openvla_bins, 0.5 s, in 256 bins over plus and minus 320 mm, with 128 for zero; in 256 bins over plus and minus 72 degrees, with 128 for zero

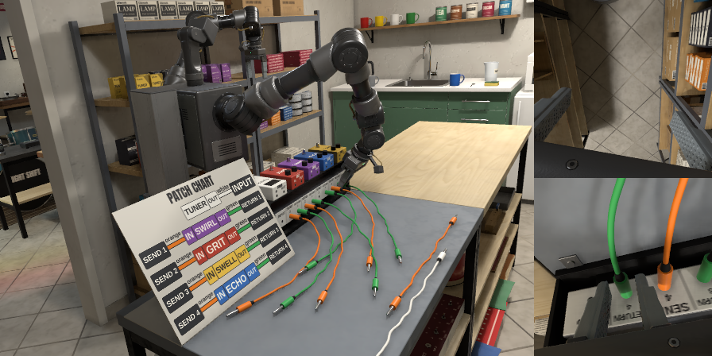R 270 16 1512, -35 74 57, -59 30 -75, 28. L -47 -485 2023, 9 95 31, -60 -20 77, 110. Base. Camera 576, -9 -95 -31

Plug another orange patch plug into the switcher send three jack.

144 123 110 128 140 130 65 128 128 128 128 128 128 255 128 128 128
